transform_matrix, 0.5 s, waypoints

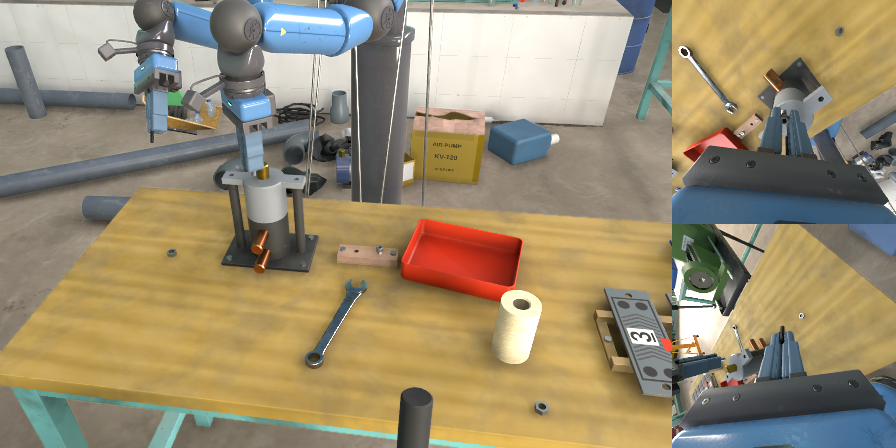R 609 -163 225, 58 34 -74, -18 -84 -52, 5. L 642 69 219, 0 0 -100, -57 -82 0, 12. Base. Camera 1307 555 662, -73 -36 -58, -43 90 -2
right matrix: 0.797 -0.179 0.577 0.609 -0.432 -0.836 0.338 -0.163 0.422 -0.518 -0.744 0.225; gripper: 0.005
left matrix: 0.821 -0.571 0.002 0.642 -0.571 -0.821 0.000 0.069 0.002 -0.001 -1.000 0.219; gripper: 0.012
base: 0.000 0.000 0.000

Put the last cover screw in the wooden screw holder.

right matrix: 0.797 -0.179 0.577 0.609 -0.432 -0.837 0.337 -0.162 0.422 -0.518 -0.744 0.225; gripper: 0.000
left matrix: 0.888 -0.460 0.020 0.575 -0.460 -0.888 0.003 0.192 0.016 -0.012 -1.000 0.195; gripper: 0.000
